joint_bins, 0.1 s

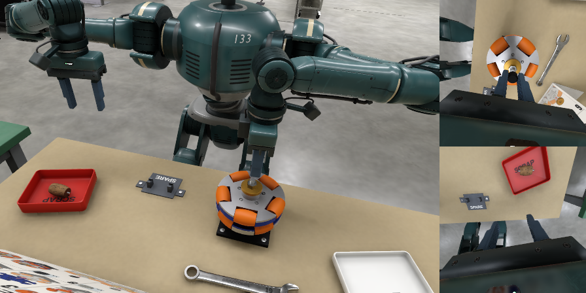R joints 104 68 -78 127 -70 106 -127, 326 -262 1021, 0 0 -100, 17 -99 0, 58. L joints 103 45 -88 118 -77 95 -11, 380 155 978, 0 0 -100, 100 9 0, 20. Torso joints 327. Base. Camera 837 174 1369, -78 -17 -61, -24 97 5

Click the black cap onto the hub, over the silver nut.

128 128 128 128 128 128 128 134 128 128 128 128 128 128 132 1 128 128 128 128
